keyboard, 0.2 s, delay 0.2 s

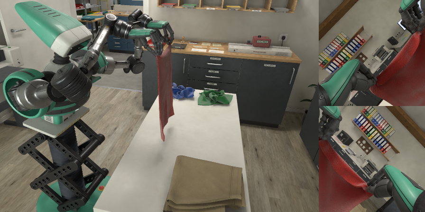R -2 261 969, 54 83 -14, 84 -53 5, 0, tips 14 38 125, 20 51 126, 4 55 126, -13 47 122, -28 49 109. L 52 265 1190, 53 83 -13, -72 53 45, 0, tips 13 -43 124, 21 -45 124, 4 -52 126, -13 -47 122, -28 -49 109. Base. Camera 1520, 1 47 88, 100 -2 0

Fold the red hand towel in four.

R> a11 f10 w2 x1 L> a10 f10 w4
